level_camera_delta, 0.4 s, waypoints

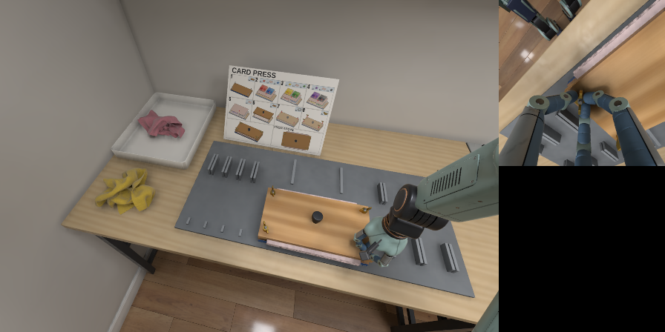R 334 656 214, 0 100 0, -11 0 99, 10, tips 0 -16 146, 9 6 146, -7 10 147. Base. Camera 738, 0 79 61, 100 0 0

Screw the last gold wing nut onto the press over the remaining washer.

R501500497499602500490t500509496i488493493m512487491 B500500500
